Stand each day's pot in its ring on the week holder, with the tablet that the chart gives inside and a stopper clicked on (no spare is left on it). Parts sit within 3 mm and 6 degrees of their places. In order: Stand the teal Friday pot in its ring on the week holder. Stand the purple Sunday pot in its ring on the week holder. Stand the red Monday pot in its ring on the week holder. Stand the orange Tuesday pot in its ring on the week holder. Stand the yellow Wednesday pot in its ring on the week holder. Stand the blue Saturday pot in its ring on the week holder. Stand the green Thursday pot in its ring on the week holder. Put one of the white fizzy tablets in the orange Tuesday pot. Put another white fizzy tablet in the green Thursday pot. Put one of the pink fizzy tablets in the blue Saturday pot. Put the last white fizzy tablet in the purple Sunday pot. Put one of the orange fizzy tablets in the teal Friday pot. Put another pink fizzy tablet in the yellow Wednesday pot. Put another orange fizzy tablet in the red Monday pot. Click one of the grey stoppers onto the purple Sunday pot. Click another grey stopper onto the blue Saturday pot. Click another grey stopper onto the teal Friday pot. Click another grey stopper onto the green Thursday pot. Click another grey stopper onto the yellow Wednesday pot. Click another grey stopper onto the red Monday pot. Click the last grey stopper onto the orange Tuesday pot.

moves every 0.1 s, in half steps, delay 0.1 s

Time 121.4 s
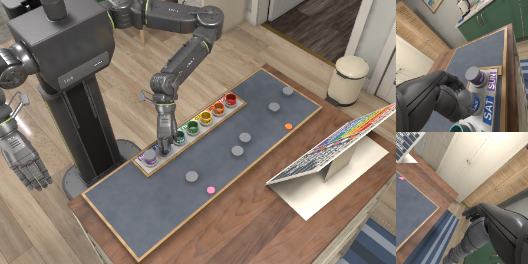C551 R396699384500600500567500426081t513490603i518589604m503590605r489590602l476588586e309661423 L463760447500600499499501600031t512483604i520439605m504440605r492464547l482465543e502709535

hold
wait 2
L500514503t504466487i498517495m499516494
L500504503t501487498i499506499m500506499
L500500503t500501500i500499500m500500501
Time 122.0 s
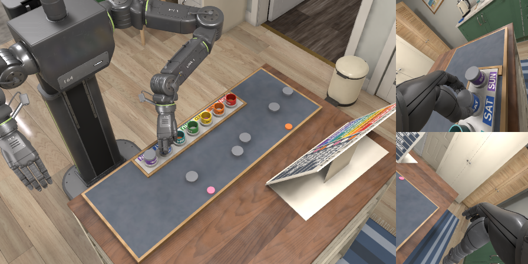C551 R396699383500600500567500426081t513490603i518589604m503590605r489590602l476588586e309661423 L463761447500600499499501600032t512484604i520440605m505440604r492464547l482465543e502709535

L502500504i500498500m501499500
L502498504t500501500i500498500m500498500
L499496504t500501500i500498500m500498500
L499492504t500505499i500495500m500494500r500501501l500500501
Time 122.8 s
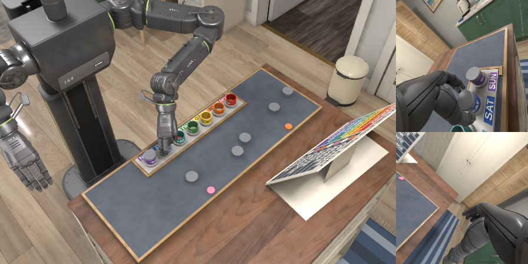C551 R396699383500600500567500426081t513490603i518589604m503590605r489590602l476588586e308661423 L464758447500600500499500600054t512494604i520428605m505428604r492466550l482467546e502706535

L541452451500492500500i500501500r500502503l501500501
L560482428500488500500t500499500l501500501
L573518414500486500500r500500502l500500501
L578546409500484500500l500500501
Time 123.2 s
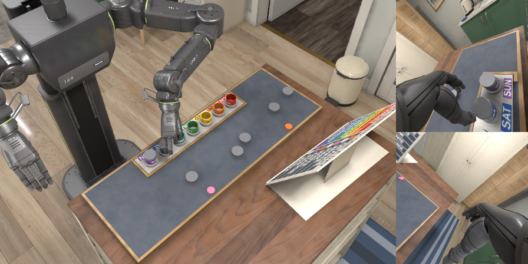C551 R396699383500600500567500426081t513490603i518589604m503590605r489590602l476588586e308661423 L470753439500600500495500600052t512493605i520429605m505429605r492468553l482467547e501704529

L577560410499486499500r500499501l500500501e478528436
L569556422l500500501e477526437
L555546436497494497500r500499501l500500501e479520447
L536528459l500500501
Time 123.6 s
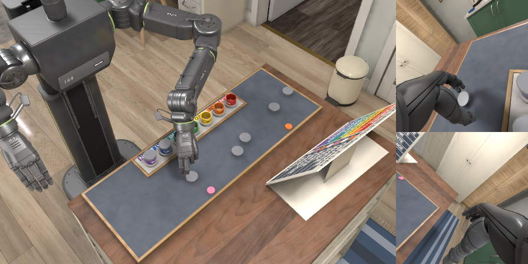C551 R396700383500600500567500426081t513490603i518589604m503590605r489590602l476588586e308661423 L482761425499600501488499599051t512493605i520429605m505429605r492467555l482467549e498708519

L519516480l500500501
hold
L503502500
hold
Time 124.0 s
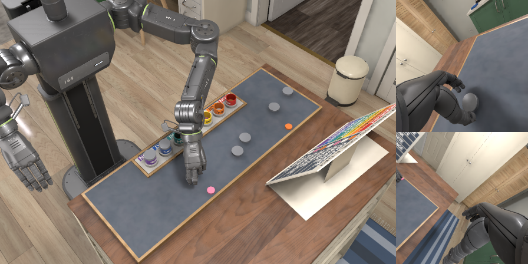C551 R396699383500600500567500426081t513490603i518589604m503590605r489590602l476588586e308661423 L485764421500600500487500599051t512493605i520429605m505429605r492466555l482467550e497709517

hold
L501512501t500498500i500503500m500503500
L501522501t500495500i500505500m500505500
L500526503i500505500m500505500
L500522503t500496500i500505500m500505500
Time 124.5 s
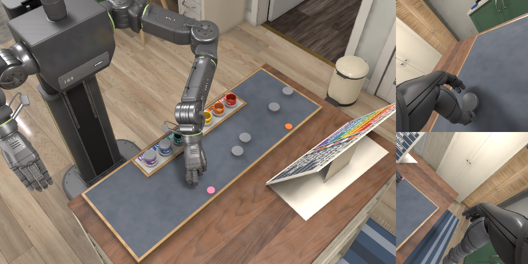C551 R396699383500600500567500426081t513490603i518589604m503590605r489590602l476588586e308661423 L486766421500600500487500599045t512490605i520433605m505433605r492466555l482467550e497711517

Lt500496500i500505500m500505500
Lt500496500i500505500m500505500
Lt500496500i500505500m500505500
L499500504t500499500i500501500m500501500
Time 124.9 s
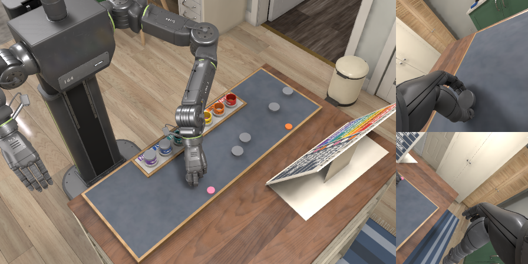C551 R396699383500600500567500426081t513490603i518589604m503590605r489590602l476588586e308661423 L486768421500600500487500599036t512487605i520438605m505438606r492466555l482467550e497711517

L496494513t501492499i500503499m500503499
L494484524t501485497i499506499m500506498r500500498l501500498
L487472546t502481496i499509498m500508497
L482462568r500500497
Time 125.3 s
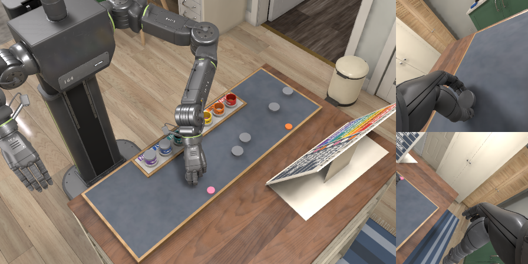C551 R396700383500600500567500426081t513490603i518589604m503590605r489590602l476588586e308661423 L485767422500600500487500599034t513485604i520438605m505439605r492466554l482467549e498711520

L476450590t501481496i499511498m500510497l500500498
L472442605r500500498
L468436613501500501500r500500498l500500498e522464590
L467440617e518464597
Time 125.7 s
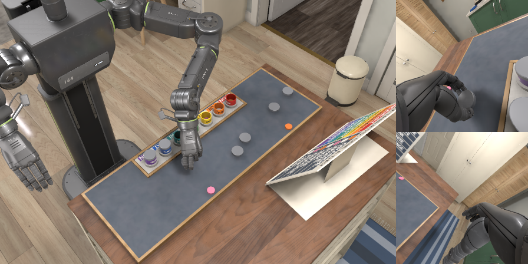C551 R396699383500600500567500426081t513490603i518589604m503590605r489590602l476588586e308661423 L481760436501600499487501599033t512485604i520439605m506440605r492466552l482467546e502707533

L469458611t502481496r500500498l501499498
L470482601
L478506578r500500498l500499498
L485522554
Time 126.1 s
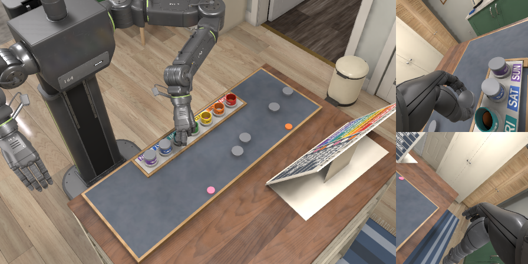C551 R396699383500600500567500426081t513490603i518589604m503590605r489590602l476588586e308661423 L476754452500600499487501599033t512485604i520439605m506440605r492466549l483466544e503704546

L490520531
L493514516r499499499l500499499
hold
hold
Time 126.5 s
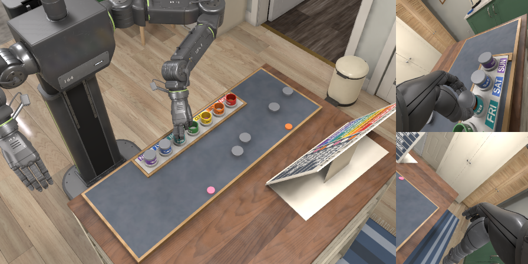C551 R396700383500600500567500426081t513490603i518589604m503590605r489590602l476588586e308661423 L475757457500600500487500599033t512485604i520439605m506440605r492466548l482465543e503705549

hold
Lr500499499
hold
L501502501
L503506500
L503512500
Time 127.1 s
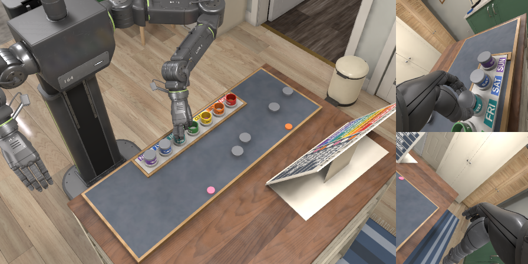C551 R396699383500600500567500426081t513490603i518589604m503590605r489590602l476588586e308661423 L475757457500600500487500599033t512485604i520439605m506440605r492465547l482465543e503706549

L503516500
L500514500
L499512501
hold
